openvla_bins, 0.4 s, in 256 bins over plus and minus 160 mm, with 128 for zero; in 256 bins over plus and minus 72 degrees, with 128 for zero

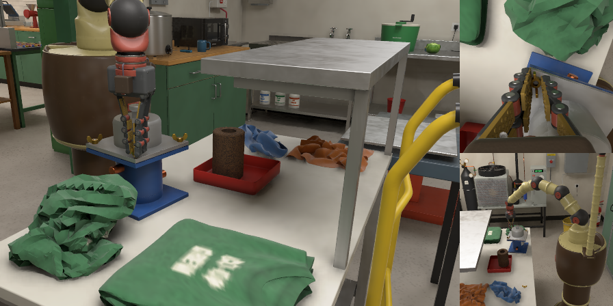R -215 -17 947, -3 94 33, -97 -11 23, 13. Camera 483, 3 -94 -33

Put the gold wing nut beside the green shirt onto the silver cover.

129 128 128 128 129 128 74
